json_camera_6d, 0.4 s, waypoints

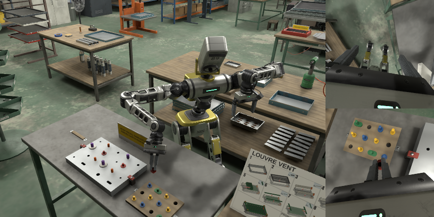R -48 300 1362, -10 99 -9, -98 -9 16, 11. L 432 20 1448, 0 87 50, -94 17 -29, 110. Base. Camera 1051, 0 -87 -50
{"right": {"position": [-0.048, 0.300, 1.362], "rotation": [-0.147, -0.100, -0.984, -0.984, -0.089, 0.156], "gripper": 0.011}, "left": {"position": [0.432, 0.020, 1.448], "rotation": [0.336, 0.469, -0.817, -0.942, 0.166, -0.292], "gripper": 0.110}, "base": [0.000, 0.000, 0.000]}

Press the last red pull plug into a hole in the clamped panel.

{"right": {"position": [-0.196, 0.288, 1.375], "rotation": [-0.342, -0.126, -0.931, -0.907, -0.213, 0.362], "gripper": 0.000}, "left": {"position": [0.432, 0.020, 1.449], "rotation": [0.336, 0.469, -0.817, -0.942, 0.166, -0.291], "gripper": 0.110}, "base": [0.000, 0.000, 0.000]}
